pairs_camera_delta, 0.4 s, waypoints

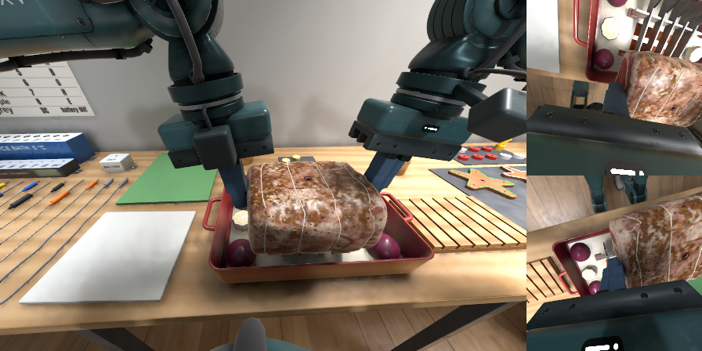R 156 25 261, -16 82 54, -99 -11 -14, 0. L -33 31 252, 15 81 56, 99 -15 -4, 0. Base. Head -3 34. Camera 339, 0 -82 -57

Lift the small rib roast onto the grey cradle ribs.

R: position x=-11 y=-3 z=-4 rotation rx=+0.1 ry=-2.0 rz=+2.3 | L: position x=+11 y=-5 z=-5 rotation rx=+0.6 ry=+1.9 rz=-2.3 grip=+1 | base forward=+6 left=-2 turn_left=+0.0 | head pan=+0.4 tilt=-0.1
